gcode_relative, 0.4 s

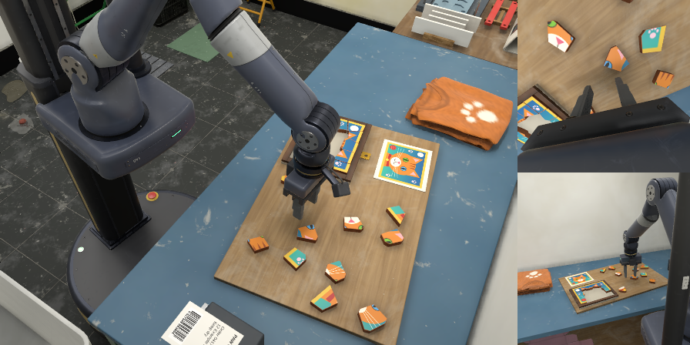R 545 125 58, 0 0 -100, 6 -100 0, 44. Base. Camera 844 -360 798, -44 49 -75, 75 67 0

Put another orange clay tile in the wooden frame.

G91 G1 X45.3 Y-72.8 Z-3.0 A0.0 B0.0 C-8.2 S43.5
